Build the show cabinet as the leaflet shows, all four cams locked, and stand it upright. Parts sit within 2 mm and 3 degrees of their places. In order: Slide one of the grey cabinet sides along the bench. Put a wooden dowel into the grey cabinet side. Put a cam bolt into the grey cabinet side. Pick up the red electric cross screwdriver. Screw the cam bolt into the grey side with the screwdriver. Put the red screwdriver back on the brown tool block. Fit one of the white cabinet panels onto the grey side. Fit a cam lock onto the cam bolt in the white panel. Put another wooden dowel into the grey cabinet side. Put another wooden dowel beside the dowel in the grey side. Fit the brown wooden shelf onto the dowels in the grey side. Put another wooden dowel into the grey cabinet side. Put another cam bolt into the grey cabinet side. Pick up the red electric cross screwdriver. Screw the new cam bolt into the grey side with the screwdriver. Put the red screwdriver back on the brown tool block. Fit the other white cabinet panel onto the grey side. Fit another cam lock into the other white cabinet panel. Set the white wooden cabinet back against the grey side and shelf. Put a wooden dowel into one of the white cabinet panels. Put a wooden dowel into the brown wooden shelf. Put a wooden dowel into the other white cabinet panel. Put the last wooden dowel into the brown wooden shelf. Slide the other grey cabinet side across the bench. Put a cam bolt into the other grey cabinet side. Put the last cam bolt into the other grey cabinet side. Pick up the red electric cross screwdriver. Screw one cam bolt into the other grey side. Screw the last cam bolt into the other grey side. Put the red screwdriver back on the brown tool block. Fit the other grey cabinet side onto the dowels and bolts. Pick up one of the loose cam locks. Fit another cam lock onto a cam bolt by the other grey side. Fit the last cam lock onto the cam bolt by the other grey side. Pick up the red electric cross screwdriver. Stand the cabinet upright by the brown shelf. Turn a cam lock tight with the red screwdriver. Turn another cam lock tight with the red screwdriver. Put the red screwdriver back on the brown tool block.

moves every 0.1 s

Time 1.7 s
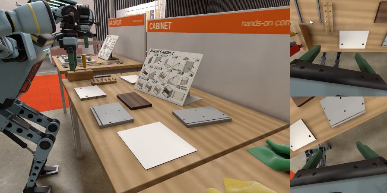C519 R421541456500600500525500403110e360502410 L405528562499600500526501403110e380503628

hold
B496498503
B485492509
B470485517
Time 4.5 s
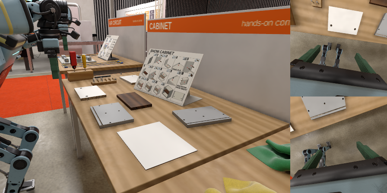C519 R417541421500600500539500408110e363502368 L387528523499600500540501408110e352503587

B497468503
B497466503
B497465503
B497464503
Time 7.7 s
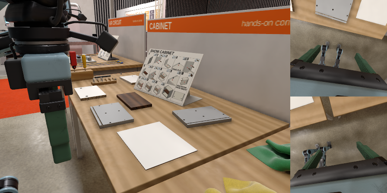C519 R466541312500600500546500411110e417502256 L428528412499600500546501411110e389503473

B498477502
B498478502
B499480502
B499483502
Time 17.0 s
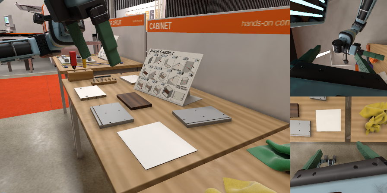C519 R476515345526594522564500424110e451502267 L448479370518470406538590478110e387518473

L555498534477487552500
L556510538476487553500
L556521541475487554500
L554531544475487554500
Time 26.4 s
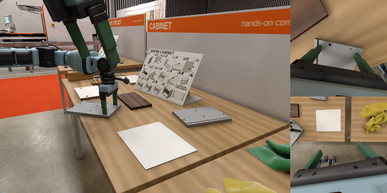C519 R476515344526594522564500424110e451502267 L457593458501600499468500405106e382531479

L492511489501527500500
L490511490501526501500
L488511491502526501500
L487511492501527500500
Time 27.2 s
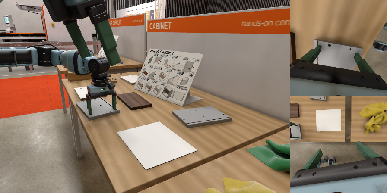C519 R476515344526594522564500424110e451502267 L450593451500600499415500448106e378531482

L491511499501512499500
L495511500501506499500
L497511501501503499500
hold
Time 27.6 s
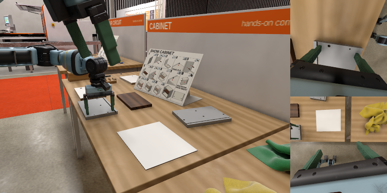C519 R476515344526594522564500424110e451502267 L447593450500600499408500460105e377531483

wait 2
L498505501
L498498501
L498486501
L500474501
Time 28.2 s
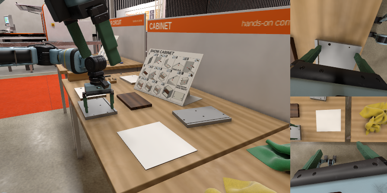C519 R476515345526594522565500424110e451502267 L447591451500600500408500461106e377530484

L500476500
L500484500
L500492500
hold
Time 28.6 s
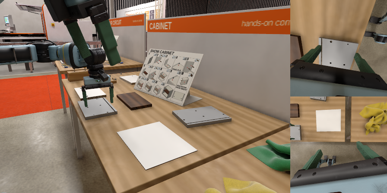C519 R476515345526594522564500424110e451502267 L447583451501600500408501461106e376527484

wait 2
B501501500
B502505500
B505510500
B507516500
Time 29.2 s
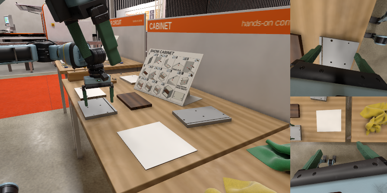C519 R476515346526594522564500424110e451502269 L447583452501600500408501461106e376527487

B510521500
B512525500
B514529501
B515532501
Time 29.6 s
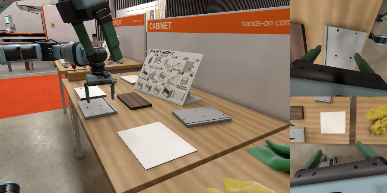C519 R476515356526594522565500424110e451502280 L446583462501600500408501461106e376527498

B517534500
B517536500
B518537500
B517537501
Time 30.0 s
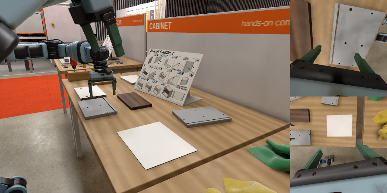C519 R475515376526594522565500424110e450502298 L445583481501600500408501461106e375527515

B517535501
B516533500
B515531500
B513528500
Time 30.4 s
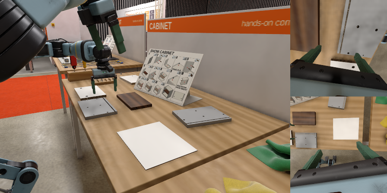C519 R474515390526594522565500424110e450502314 L444583496501600500408501461106e374527531

B512524500
B510520500
B507515501
B504509501
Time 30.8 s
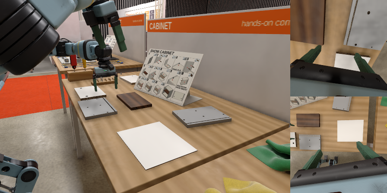C519 R474515402526594522565500424110e449502324 L444583507501600500408501461106e373527541

B502504500
hold
hold
hold
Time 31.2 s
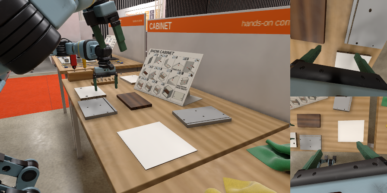C519 R474515403526594522565500424110e449502325 L444583509501600500408501461106e373527542

hold
L497500507500500500460
L494500516500499500460
L489499530500499500460
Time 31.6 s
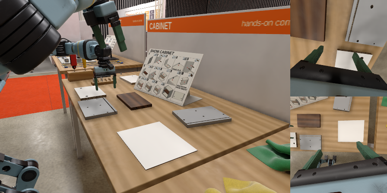C519 R474515403526594522565500424110e449502325 L442583512501600500408501460086e371527544

L484499542500499500460
L481499549500498500460
L480499551500498500463e469497518
L481499552500498500500e472496515
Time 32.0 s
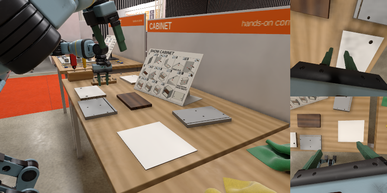C519 R474515403526594522565500424110e449502325 L435582532501600500409501458029e359527552

L481499552500498500500e473498513
L480500552500498500500e476500511
L480499552500498500500e478500509
L480499552500498500500e479500508
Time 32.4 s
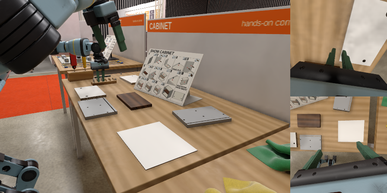C519 R474515403526594522565500424110e449502325 L426582554501600500410501456020e348526556

L480499552e483499506
L481499550500498500500
L484498546
L487501534
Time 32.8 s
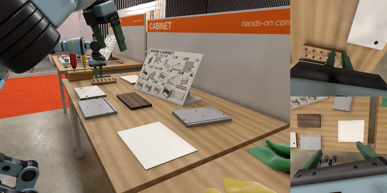C519 R474515403526594522565500424110e449502325 L418582573501600499412501453020e342526558

L492500521501499500500
L496500510
hold
hold
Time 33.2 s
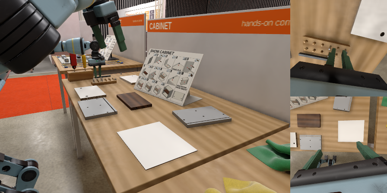C519 R474515403526594522565500424110e449502325 L415582581501600500412501453020e341527559

hold
hold
L501509501500500501500
L501519501
L501522501
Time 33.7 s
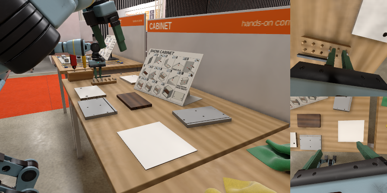C519 R474515403526594522565500424110e449502325 L415584582500600500412500453020e342528558

L500517500
L500509500
hold
hold
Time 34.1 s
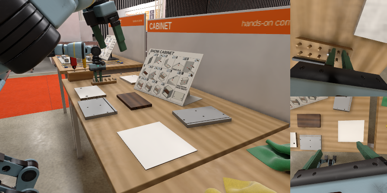C519 R474515403526594522565500424110e449502325 L415590582500600500412500453020e342530558

hold
L500502499499500501500
L500504499
L501503499500501500500
hold
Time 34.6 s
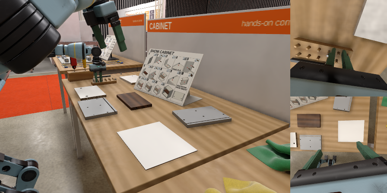C519 R474515403526594522565500424110e449502325 L415591582499600499412499453020e342531558

hold
hold
L500500500500500500480
hold
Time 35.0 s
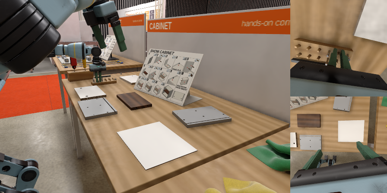C519 R474515403526594522565500424110e449502325 L416591581500600500412500453012e342531558

hold
hold
hold
hold
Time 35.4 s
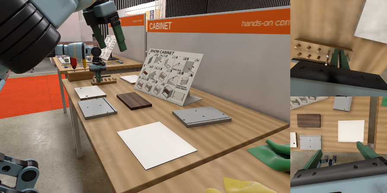C519 R474515403526594522565500424110e449502325 L416591581500600500412499453006e342531558

hold
L500495501
L500489500
L500480498500499500500e499489501
L501474494e499486501
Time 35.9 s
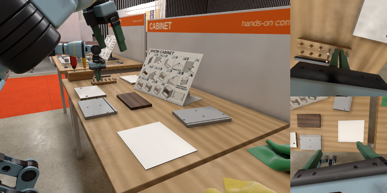C519 R474515403526594522565500424110e449502325 L416587581500600500412500453006e342528558

L505472482500497500500
L510476467499495500500
L514483455499492500500
L516489448500491500500
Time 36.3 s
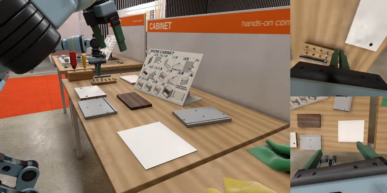C519 R474515403526594522565500424110e449502325 L419577572500600499415500448006e343525558

L517494445500491501500e514496495
L517497445499491500500e518495494
L517499445499490500500e522498492
L517501444500490500500e524499490
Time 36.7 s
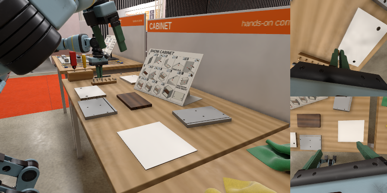C519 R474515403526594522565500424110e449503325 L427575545500600499424499435006e350523556

L518501443500491500500e526500488
L517502444499491500500e528500486
L517502444499490500500e531500483
L517502444500490500500e531499481
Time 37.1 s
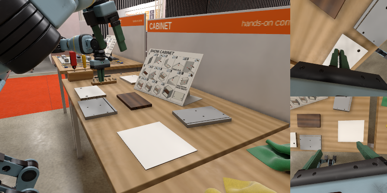C519 R474515403526594522565500424110e449502325 L435575521500600499434499425006e363523550

L517502444500490500500e532500478
L518501444499491500500e532499475
L518501444499491500500
L517502444500490500500
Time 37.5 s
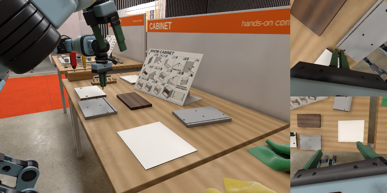C519 R474515403526594522565500424110e449502325 L443576497499600499445499416006e378523539

L517502444500490500500
L517503445500491499500
L517505445500491499500e528499460
L517508445500491500500
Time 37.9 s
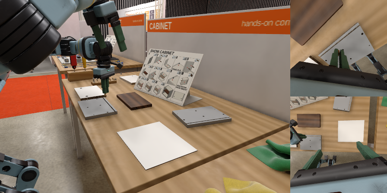C519 R474515403526594522565500424110e449502325 L450577473500600499458499409006e391523523

L517511447499491500500
L515514452499492499500
L511512465500494499500
L507508478500496499500
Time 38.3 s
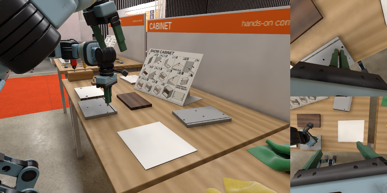C519 R474515403526594522565500424110e449502325 L456582454500600499468499405006e400526505

L503504490
L501501497500499500500
hold
L500500500
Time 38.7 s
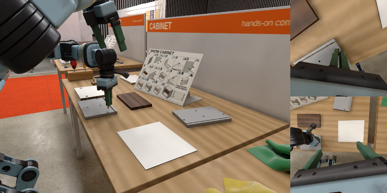C519 R474515403526594522565500424110e449502325 L458583450500600499471499404006e401527503

hold
hold
L498504500
L497508500
L497510500e500501502
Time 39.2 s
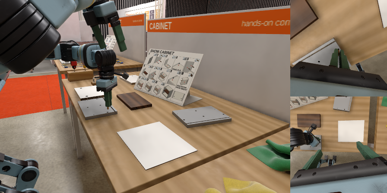C519 R474515403526594522565500424110e449502325 L457585450500600499471499404006e400528503

L497509500501500500500
L498505500
hold
hold
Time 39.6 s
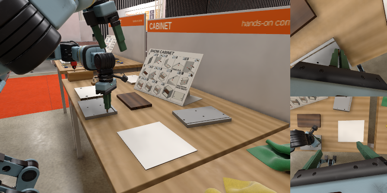C519 R474515403526594522565500424110e449503325 L456588450500600500471500404006e400528504

L501504500
L501508500500500501500
L500510500
L500509500
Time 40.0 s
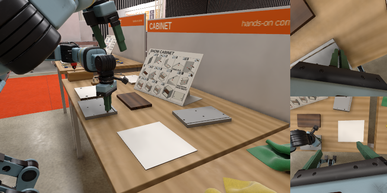C519 R474515403526594522565500424110e449503325 L456590450499600500471500404006e400529503

L500509500
hold
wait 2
L500504500
L500501500
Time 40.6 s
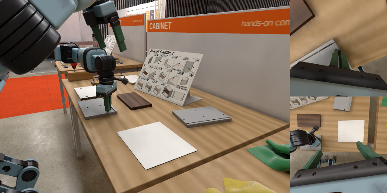C519 R474515403526594522565500424110e449503325 L456590450499600500471500404006e401530503

hold
hold
hold
L500501500500500500514
L500501500500500500508
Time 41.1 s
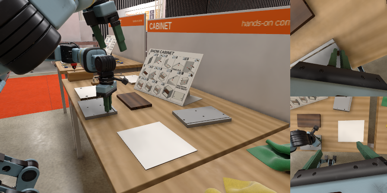C519 R474515403526594522565500424110e449503325 L456590450499600500471500404019e400530503

hold
hold
hold
hold
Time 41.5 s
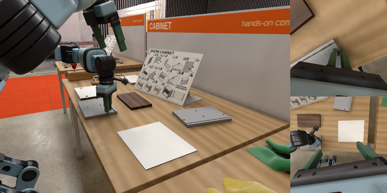C519 R474515403526594522565500424110e449503325 L456591450499600500471500404014e400530503

L499496500
L497489501
L497487501
hold
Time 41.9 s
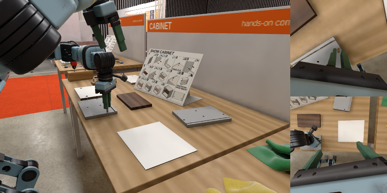C519 R474515403526594522565500424110e449503325 L455587450499600500471500404014e400528504

hold
hold
hold
L500500500500500500486
hold
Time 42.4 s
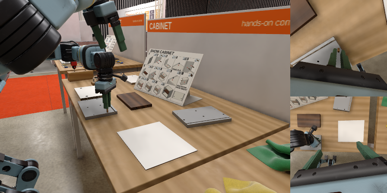C519 R474515403526594522565500424110e449503325 L456587450499600500471500404014e400528504

hold
hold
L500502500
L500509500
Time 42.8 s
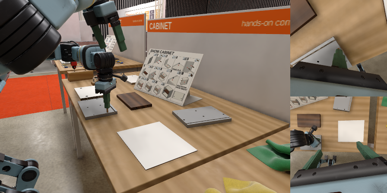C519 R474515403526594522565500424110e449503325 L456587450499600500471500404000e400528504

L500516500
L500517500
hold
hold
L499509500500500501520
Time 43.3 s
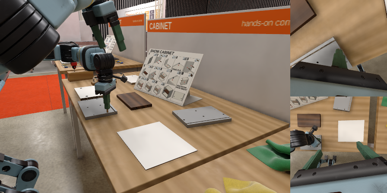C519 R473515403526594522565500424110e449503325 L456588450500600500471500404000e400529504

L499503501
L499491502
L498475506500501500500e498483506
L493474519500504500500
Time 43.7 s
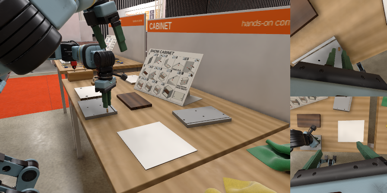C519 R474515403526594522565500424110e449502325 L455584451499600500470500404020e400527505

L488483532499506500500
L485492544499507500500
L483498551499509500500
L481500554500510500500e473499544
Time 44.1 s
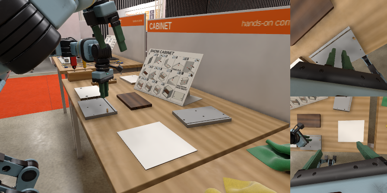C519 R474515403526594522565500424110e449502325 L449579469500600499460499408020e392525522

L481500554500509501500e472497540
L481500553500509501500e469499538
L481501554500510500500e468501535
L481500554500510500500e465500533
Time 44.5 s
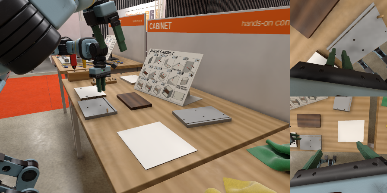C519 R474515403526594522565500424110e449502325 L441579489499600499449499414020e378524538

L481500554500509500500e464501530
L481500553500509500500e465501526
L481501553500509501500e465501523
L481501554500509501500e466501520
